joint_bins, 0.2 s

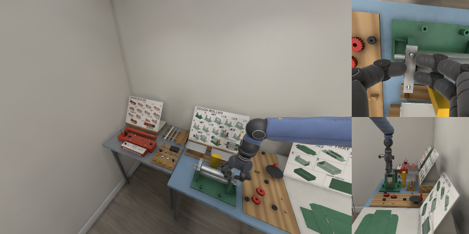R joints 101 33 -116 122 -67 -1 84, 608 -112 158, -2 2 -100, -3 100 2, 10, tips 0 -17 159, 15 16 162, -15 16 160. Torso joints 794. Base. Camera 138 31 828, 75 35 -56, 42 -91 0

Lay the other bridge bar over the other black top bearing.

126 128 128 127 129 126 128 0 128 128 128 128 128 128 128 128 128 128 128 128 128
